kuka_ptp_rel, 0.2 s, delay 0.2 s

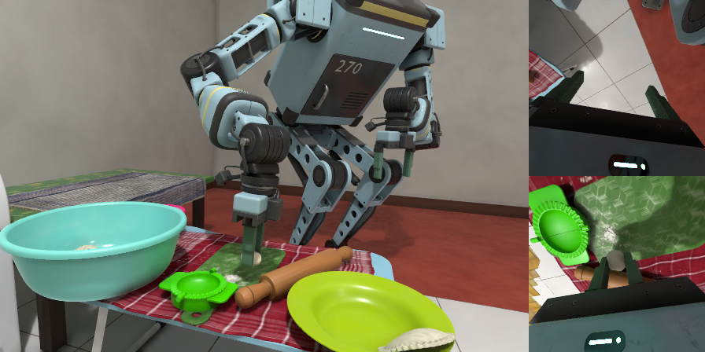R joints 43 54 -25 84 50 -68 -31, 420 -509 311, -2 -7 -100, -67 74 -4, 27. L joints 53 8 -65 117 13 -115 70, 298 -2 428, 0 1 -100, 0 100 1, 110. Torso joints 134. Camera 916 -756 548, -87 47 -15, 47 88 4

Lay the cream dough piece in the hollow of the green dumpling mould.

R: PTP_REL {A1 3.66, A2 -1.16, A3 -3.04, A4 -4.34, A5 -6.62, A6 -2.37, A7 -0.04}
R: GRIP(27.4)
